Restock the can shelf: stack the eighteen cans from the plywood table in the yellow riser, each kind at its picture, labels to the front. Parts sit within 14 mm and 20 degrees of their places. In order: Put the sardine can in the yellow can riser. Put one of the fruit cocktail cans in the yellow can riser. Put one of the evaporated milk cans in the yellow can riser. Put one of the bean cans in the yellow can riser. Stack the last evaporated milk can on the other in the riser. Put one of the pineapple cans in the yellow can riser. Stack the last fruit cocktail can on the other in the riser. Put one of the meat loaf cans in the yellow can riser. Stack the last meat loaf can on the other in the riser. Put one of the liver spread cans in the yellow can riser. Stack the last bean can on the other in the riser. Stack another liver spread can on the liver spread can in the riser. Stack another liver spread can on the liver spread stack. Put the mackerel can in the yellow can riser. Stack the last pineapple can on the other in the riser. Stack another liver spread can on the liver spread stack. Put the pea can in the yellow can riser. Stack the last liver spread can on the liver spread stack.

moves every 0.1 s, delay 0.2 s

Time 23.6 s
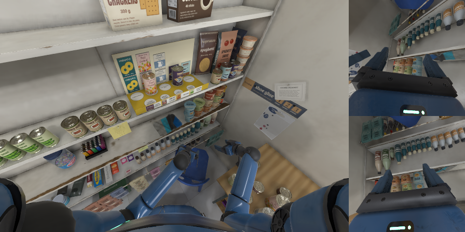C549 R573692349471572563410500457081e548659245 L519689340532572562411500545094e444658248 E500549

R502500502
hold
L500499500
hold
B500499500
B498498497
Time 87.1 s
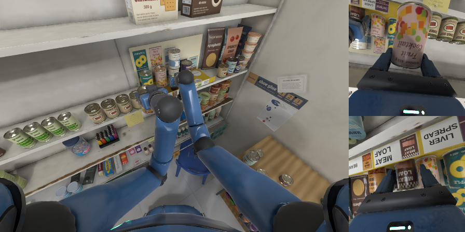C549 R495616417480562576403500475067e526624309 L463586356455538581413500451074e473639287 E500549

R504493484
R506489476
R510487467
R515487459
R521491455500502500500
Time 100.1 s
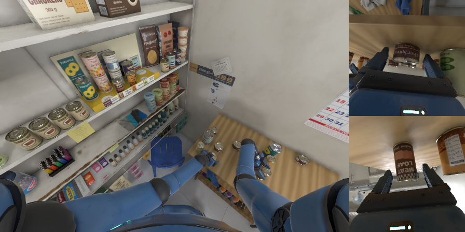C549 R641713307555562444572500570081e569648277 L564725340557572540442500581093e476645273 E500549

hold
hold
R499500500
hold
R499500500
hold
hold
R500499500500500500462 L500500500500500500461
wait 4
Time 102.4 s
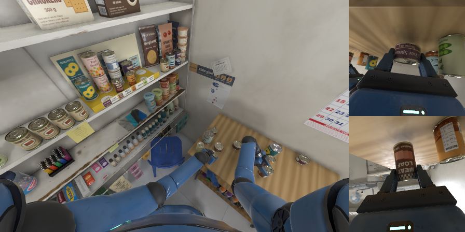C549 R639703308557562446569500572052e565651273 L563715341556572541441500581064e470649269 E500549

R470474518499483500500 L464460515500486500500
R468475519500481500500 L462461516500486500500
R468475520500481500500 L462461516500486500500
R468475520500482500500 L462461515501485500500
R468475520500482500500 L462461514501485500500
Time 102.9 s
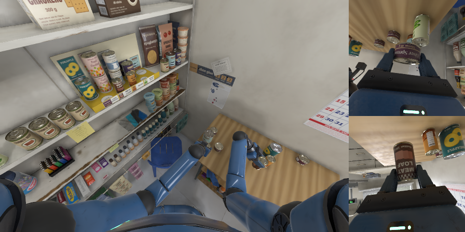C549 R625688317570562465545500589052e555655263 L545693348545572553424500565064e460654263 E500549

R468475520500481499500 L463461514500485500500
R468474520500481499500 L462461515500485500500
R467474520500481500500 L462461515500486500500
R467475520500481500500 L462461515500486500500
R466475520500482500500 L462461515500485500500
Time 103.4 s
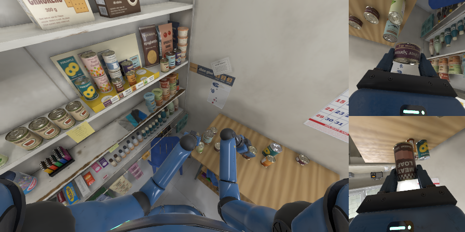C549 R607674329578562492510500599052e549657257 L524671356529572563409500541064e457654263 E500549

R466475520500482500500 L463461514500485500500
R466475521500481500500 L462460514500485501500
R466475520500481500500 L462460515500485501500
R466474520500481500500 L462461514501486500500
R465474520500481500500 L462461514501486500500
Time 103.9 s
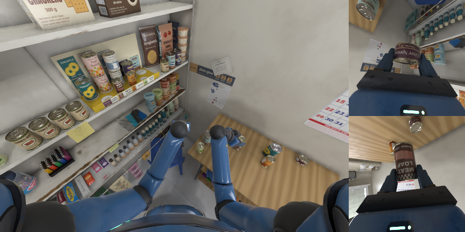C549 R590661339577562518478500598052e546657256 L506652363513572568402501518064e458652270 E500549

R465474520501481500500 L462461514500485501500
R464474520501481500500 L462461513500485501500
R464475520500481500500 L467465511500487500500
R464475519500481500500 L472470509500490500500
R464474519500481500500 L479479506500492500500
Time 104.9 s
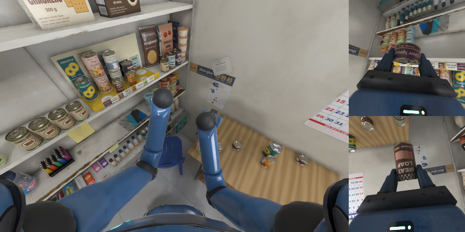C549 R549632363543562566417500555052e538653270 L473619375483572567403500475064e462640292 E500549

R463474518501481500500
R463474517501481500500
R463474517500481500500
R463474516500481500500 L500499499
R463474516500481500500
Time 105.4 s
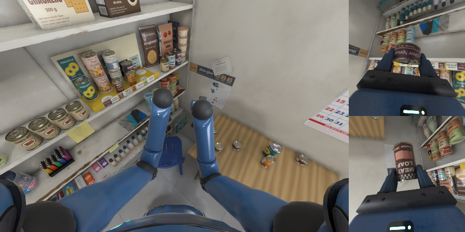C549 R529618373517561577402500522052e533647283 L473619375483572567403500475064e462640292 E500549

R463474516500481500500
R463474515501481500500
R463474515501481501500
R463474515500481501500
R463474515500481500500
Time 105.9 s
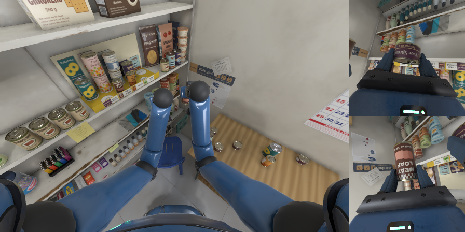C549 R508605383489562578401500486052e527637297 L473619375483572567403500475064e462640292 E500549

R463474514500481500500
R464475513500481500500
R468477512501483501500
R473480511501486501500
R481485507500490500500
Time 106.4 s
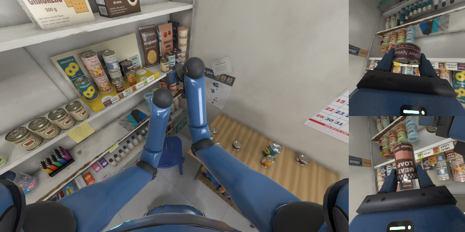C549 R488591391462562569413500451052e523622310 L473619375483572567403500475064e462640292 E500549

R489491504500494500500
R495496501
hold
hold
hold
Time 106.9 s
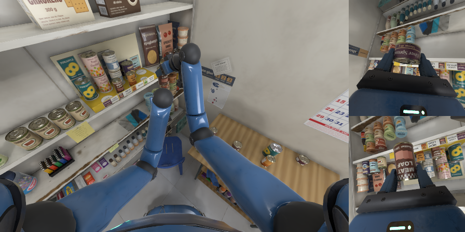C549 R478584395451561562422500437052e522614315 L473619375483572567403500475064e462640292 E500549

hold
hold
B500503505
B499510519
B498520536
B497526548
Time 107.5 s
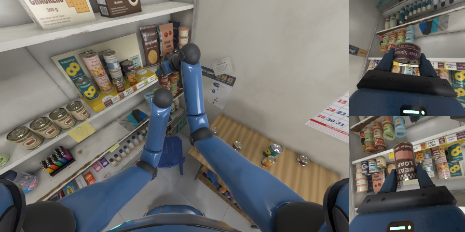C549 R478584395451561562422500438052e521614315 L473619375483572567403500475064e462640292 E500549

B497528550
B497523541
B498513524
hold
hold
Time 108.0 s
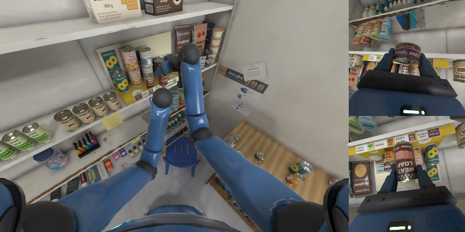C549 R479585395452562562422501438052e527614315 L474620375484573567403501475064e468640292 E500549

hold
hold
hold
hold
hold
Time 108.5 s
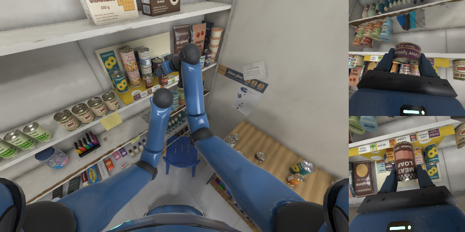C549 R478584395450561562422499438052e518614316 L472619375482572567403499475064e459640292 E500549

hold
hold
hold
R501500503 L497496503500498500500 B500500500
R493501507 L484492507500496500500
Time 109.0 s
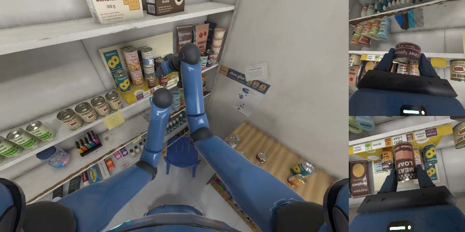C549 R478584395451562562422500438052e522614316 L473619375483572567403500475064e463640292 E500549

R485502513 L471488514500493500500
R481502519 L462485520501491500500
R480501524 L461485526501491500500
R480500526 L464488530500493500500
R480499527 L467492534500496500500
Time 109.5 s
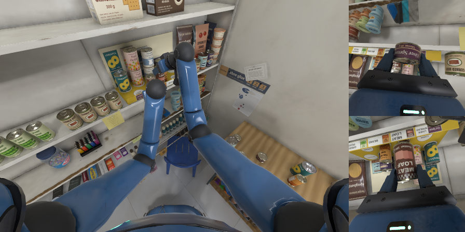C549 R473586402451562561422500438052e521611317 L461614382476572565407500464064e461636298 E500549

R479498527 L468496536
R479498524 L469498534
R480498521 L472500531
R484498517 L478504524
R489498513 L486509517
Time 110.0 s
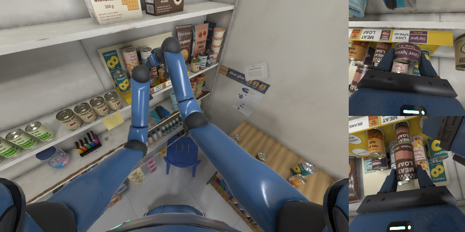C549 R462586416451562561422500438052e514598320 L444611400472572563409500459064e450628310 E500549

R494501508 L493515510
R496504505 L498519504
R498506503500499500500 L499518501
R499506501 L500515500
R500505499 L500511499
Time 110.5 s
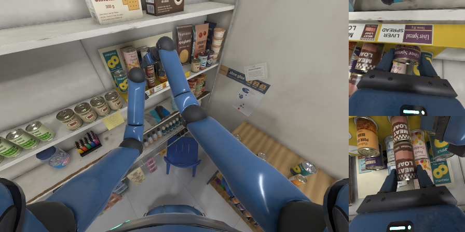C549 R456587423451562562422500438052e512590322 L437618409472572563408500460064e446627311 E500549

R500503499 L500506499
hold
hold
R500501500500500500515 L500502499500500500515
hold
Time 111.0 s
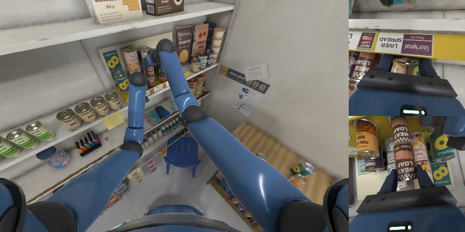C549 R456589424450562561422500437052e512590322 L437623410472572564408500460064e446629309 E500549

hold
hold
hold
hold
R502498497 L501497498
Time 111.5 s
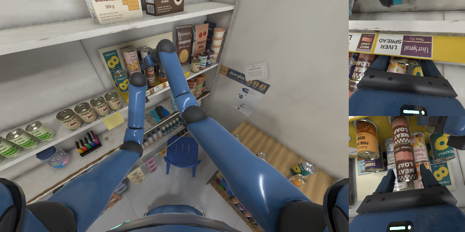C549 R456590424450562561422500437067e512591322 L437623409472572564408500460079e446630309 E500549

R504497494 L502494495
R509494489 L505488489
R515490482 L508481483
R520490476 L512477477
R523492472 L517476471
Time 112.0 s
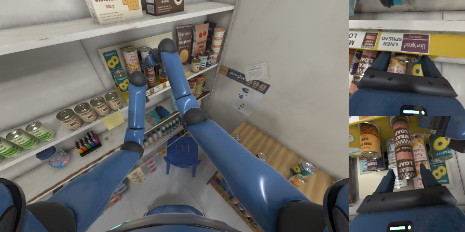C549 R459588420450562561422500437067e513593321 L438620406472572564408500460079e447630308 E500549

R524501472 L522482467
R523513474 L526492465
R522524475 L527503466499502500500
R524533475499500500500 L525513469499504500500
R527539476 L520523473500506500500
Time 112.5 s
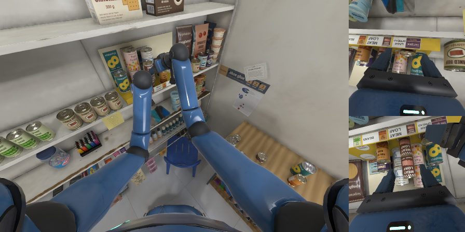C549 R470588407450561561422500437067e518608318 L447611391472572564408501460079e453632306 E500549

R527541478499500499500 L516533477500509500500
R527542480498500499514 L512541481500511500514
R527543483498500499500 L507547485500513500500
R527543484498500498500 L504551488500515500500
R527543484 L503552489500515500500
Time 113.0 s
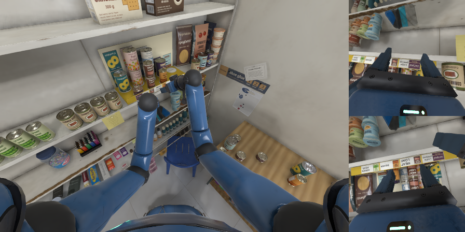C549 R485611393451563560422500437070e528629306 L458628376483572568403500476080e453645289 E500549

R527543484499500499500 L504552488500515500500
R527543483498500499500 L504552488500515500500
R528542483 L504552488500515500500
R528542484499501499500 L504552488500514500500
R527543484498501498500 L504551488500514500500
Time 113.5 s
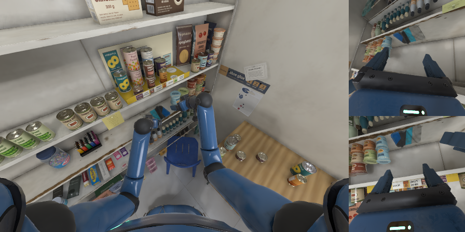C549 R499632385452566559422500437081e538644289 L460654371501572570400500502093e444656265 E500549

R527542484 L504551488500515500500
R527543484498500499500 L503549488500514500500
R527543484 L503543489500512500500
R527542484499500499500 L503532492500509500500
R528542484499500498500 L502521495500506500500
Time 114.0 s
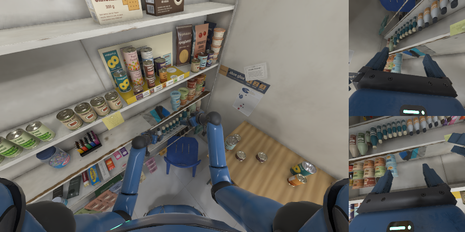C549 R515658375454568557422499438081e544653272 L462685363521572566405500531093e439659248 E500549

R528543484498500498500 L501511497500503500500
R527543484 L500504498
R525540485499501499500
R522535487499501499500
R517526489499500499500
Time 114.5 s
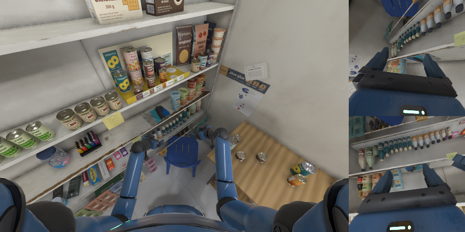C549 R530682366456570555422500438081e548657257 L463693361527572564408500538093e438659244 E500549

R511517493499500499500
R506510496
hold
hold
L500500500
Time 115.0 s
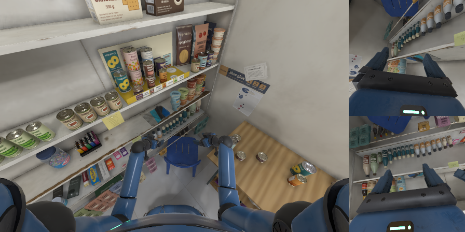C549 R537693362457572555421500438081e548658252 L463693361526572564408500538093e438659244 E500549

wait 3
B500495494
B501487483
R502500500 B502477470
B502469459
B501461449
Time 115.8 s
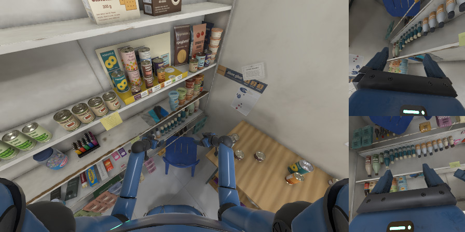C549 R538692362457572555421500438081e551658251 L463693361527572564408500538093e441659245 E500549

B501454440
B501449433
B500446429
B500445426
B500444424
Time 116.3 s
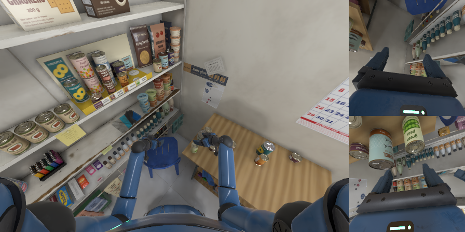C549 R537693362457572555421500438081e548658251 L463694361527572564408500538093e439659244 E500549

B500445425
B500447429
B501451435
B501456441
B501463450
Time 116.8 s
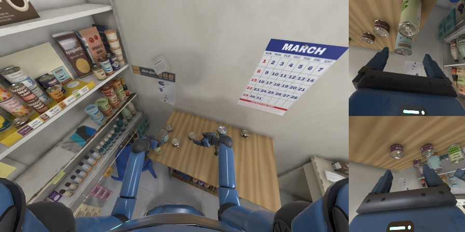C549 R537693362457572555421500438081e547658251 L462693361526572564408500538093e438659244 E500549

B501471460
B501480472
B501489484
hold
hold
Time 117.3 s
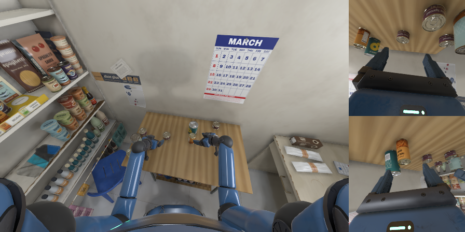C549 R536693362456572555421499438081e546658252 L462693361526572564408499538093e437659245 E500549

hold
hold
hold
hold
hold
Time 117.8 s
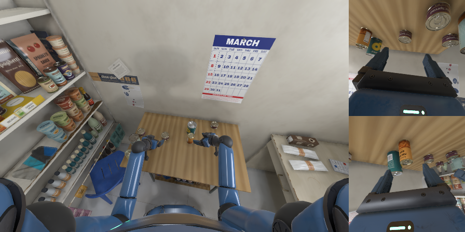C549 R537693362457572555421500438081e549658252 L463693361527572564408500538093e440659244 E500549

hold
hold
R497503502501500501500 L501506505
R496507506502500502500 L505513511
R492514511504500503500 L510522519
